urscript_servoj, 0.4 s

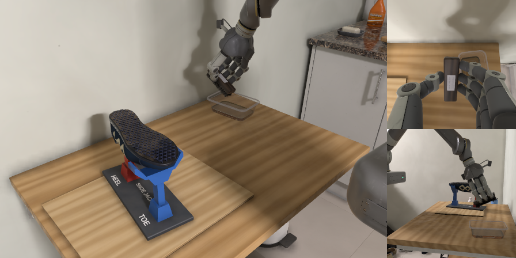R joints 10 41 -4 91 23 30 43, 774 -113 180, 46 7 -89, 5 -100 -6, 28, tips 0 -27 175, 30 24 178, 0 24 178, -30 25 177. Torso joints 782. Base. Camera -43 613 588, 70 -52 -49, -60 -80 -1
servoj([0.1719, 0.7095, -0.0736, 1.5868, 0.4016, 0.5163, 0.7474])
rq_move(208)
set_thumb([0.000, -0.027, 0.175])
set_index([0.030, 0.024, 0.178])
set_middle([0.000, 0.024, 0.178])
set_ring([-0.030, 0.025, 0.177])
set_torso([0.782])
set_base([0.000, 0.000, 0.0000])

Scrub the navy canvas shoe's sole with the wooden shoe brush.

servoj([-0.1425, 0.6103, -0.2784, 1.6706, 0.3310, 0.5993, 1.1214])
rq_move(233)
set_thumb([0.000, -0.003, 0.166])
set_index([0.030, 0.010, 0.173])
set_middle([0.000, 0.009, 0.173])
set_ring([-0.030, 0.012, 0.173])
set_base([0.000, 0.000, -0.0003])
